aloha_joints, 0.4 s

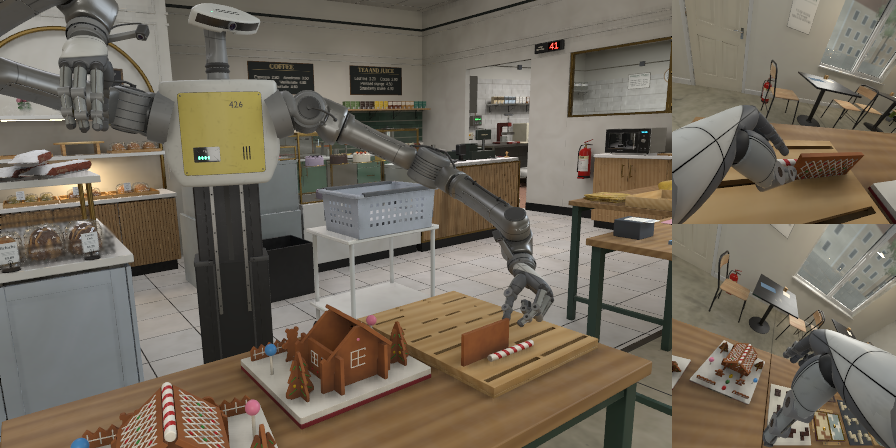R joints 86 70 -55 106 -104 86 -125, 603 -199 1323, 0 0 -100, 100 0 0, 104, tips 9 -10 133, 25 112 135, 7 113 135, -11 113 131. L joints 12 64 -24 62 137 -32 -18, 594 587 881, 31 -70 -64, -91 -40 -1, 9, tips 16 -32 134, 17 -68 135, 7 -47 80, -11 -43 72. Torso joints 862. Base. Camera 1492 -14 1298, -96 22 -19, 23 97 -4
[0.208, 1.120, -0.417, 1.089, 2.393, -0.562, -0.312, 0.09, 0.016, -0.032, 0.134, 0.017, -0.068, 0.135, 0.007, -0.047, 0.080, -0.011, -0.043, 0.072, 1.508, 1.214, -0.961, 1.851, -1.810, 1.509, -2.173, 1.00, 0.009, -0.010, 0.133, 0.025, 0.112, 0.135, 0.007, 0.113, 0.135, -0.011, 0.113, 0.131, 0.862, 0.000, 0.000, 0.000]

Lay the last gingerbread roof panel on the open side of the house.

[0.212, 1.104, -0.424, 1.090, 2.384, -0.548, -0.312, 0.09, 0.015, -0.032, 0.134, 0.017, -0.068, 0.135, 0.007, -0.047, 0.080, -0.011, -0.043, 0.071, 1.508, 1.214, -0.961, 1.850, -1.810, 1.509, -2.174, 1.00, 0.009, -0.010, 0.133, 0.025, 0.112, 0.135, 0.007, 0.113, 0.135, -0.011, 0.113, 0.131, 0.862, 0.000, 0.000, 0.000]
